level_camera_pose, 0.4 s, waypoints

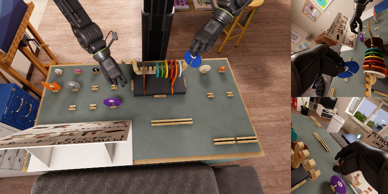R -88 536 351, 22 97 -3, 49 -14 -86, 15, tips 12 26 105, 20 53 106, 5 53 105, -8 34 55, -18 33 50. L 184 424 404, -8 99 -9, 71 12 70, 1, tips 12 -32 104, 20 -46 105, 6 -46 105, -8 -35 47, -18 -35 43. Base. Camera 710, 1 89 46, 100 -1 0
R478634338522597497549486414015t500500500i500500500m500500500r500500500l500500500 L546606351492599491571512570001t500500500i500500500m500500500r500500500l500500500 B500500500

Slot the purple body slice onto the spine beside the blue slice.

R467644331523597493518489402015r500500499l500500499 L525598355489599495590512543000t501488496i498506497m499506497r499499500
